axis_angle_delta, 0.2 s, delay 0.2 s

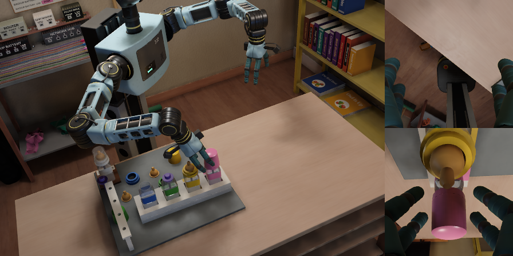R 507 -349 167, 26 30 -92, -74 68 0, 57, tips 19 -37 131, 19 37 131, -19 36 131, -19 -36 131. L 539 91 254, 0 0 -100, 0 -100 0, 112, tips 19 66 131, 19 -66 131, -19 -66 131, -19 66 131. Base. Camera 1000 -1157 1107, -41 64 -64, 88 45 -11

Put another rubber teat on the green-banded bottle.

right position: -2.8 0.1 6.1; rotation: -0.74 0.67 0.10 4.6; gripper: 3.4; thumb: 0.0 1.2 0.0; index: 0.0 -1.2 0.0; middle: 0.0 -1.1 0.0; ring: 0.0 1.1 0.0
left position: 0.0 0.0 0.0; rotation: 0.93 -0.36 -0.08 0.1
base: 0.0 0.0 0.0
